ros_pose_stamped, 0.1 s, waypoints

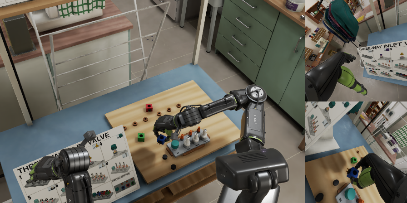R 408 -302 122, 3 -1 -100, 100 -9 3, 15, tips 15 26 124, 15 66 125, 7 45 63, -10 43 56, -22 42 51. L 567 164 371, 0 0 -100, -100 0 0, 96, tips 15 12 123, 21 -106 124, 4 -106 125, -13 -107 122, -28 -104 102. Base. Camera 112 527 1287, 26 -63 -73, -91 -42 3
right_pose: {position: {x: 0.4079, y: -0.3016, z: 0.1216}, orientation: {x: 0.738, y: 0.675, z: 0.008, w: 0.012}}
right_gripper: {position: 0.0148}
right_thumb: {thumb_x: 0.0151, thumb_y: 0.0258, thumb_z: 0.1242}
right_index: {index_x: 0.0153, index_y: 0.0661, index_z: 0.1252}
right_middle: {middle_x: 0.0067, middle_y: 0.0451, middle_z: 0.0630}
right_ring: {ring_x: -0.0101, ring_y: 0.0427, ring_z: 0.0557}
right_little: {little_x: -0.0220, little_y: 0.0418, little_z: 0.0509}
left_pose: {position: {x: 0.5669, y: 0.1641, z: 0.3706}, orientation: {x: 0.708, y: -0.707, z: -0.001, w: 0.001}}
left_gripper: {position: 0.0960}
left_thumb: {thumb_x: 0.0150, thumb_y: 0.0120, thumb_z: 0.1231}
left_index: {index_x: 0.0211, index_y: -0.1056, index_z: 0.1242}
left_middle: {middle_x: 0.0040, middle_y: -0.1062, middle_z: 0.1253}
left_ring: {ring_x: -0.0126, ring_y: -0.1069, ring_z: 0.1215}
left_little: {little_x: -0.0281, little_y: -0.1044, little_z: 0.1022}
base: {forward: 0.0000, left: 0.0000, turn_left: 0.000}

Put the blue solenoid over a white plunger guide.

right_pose: {position: {x: 0.3885, y: -0.3157, z: 0.1344}, orientation: {x: 0.663, y: 0.749, z: 0.005, w: 0.009}}
right_gripper: {position: 0.0009}
right_thumb: {thumb_x: 0.0171, thumb_y: 0.0439, thumb_z: 0.1190}
right_index: {index_x: 0.0178, index_y: 0.0491, index_z: 0.1196}
right_middle: {middle_x: 0.0067, middle_y: 0.0447, middle_z: 0.0633}
right_ring: {ring_x: -0.0102, ring_y: 0.0428, ring_z: 0.0557}
right_little: {little_x: -0.0214, little_y: 0.0413, little_z: 0.0508}
left_pose: {position: {x: 0.5674, y: 0.1637, z: 0.3703}, orientation: {x: 0.708, y: -0.706, z: 0.000, w: 0.001}}
base: {forward: 0.0002, left: -0.0002, turn_left: 0.000}
